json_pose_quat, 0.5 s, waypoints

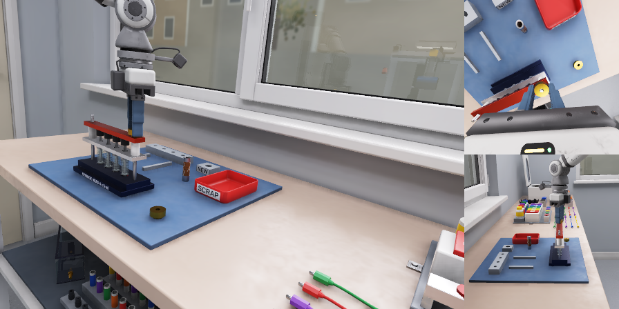R 447 -318 153, 1 0 -100, -39 -92 0, 28. Base. Camera 68 -847 284, 78 57 -26, 61 -79 10
{"arm": {"position": [0.447, -0.318, 0.153], "rotation": [0.001, 0.981, -0.196, 0.003], "gripper": 0.028}, "base": [0.000, 0.000, 0.000]}

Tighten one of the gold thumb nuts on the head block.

{"arm": {"position": [0.447, -0.318, 0.152], "rotation": [0.001, 0.978, -0.210, 0.002], "gripper": 0.042}}
